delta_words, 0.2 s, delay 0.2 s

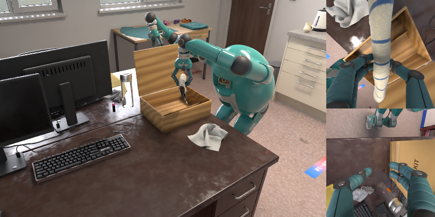R -26 530 1663, 25 90 -37, 49 -44 -75, 39, tips 0 -29 145, 12 28 146, -12 28 147. L 109 571 1240, -1 100 0, -99 -1 13, 23, tips 0 22 145, 12 -19 147, -12 -16 147. Base. Camera 810, 0 51 86, 100 -1 0

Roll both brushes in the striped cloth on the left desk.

R close 1t500500500i500500500m500500499 L left 19 down 9 away 21 cw 17 close 14t500479492i500517494m500516494 B500500500
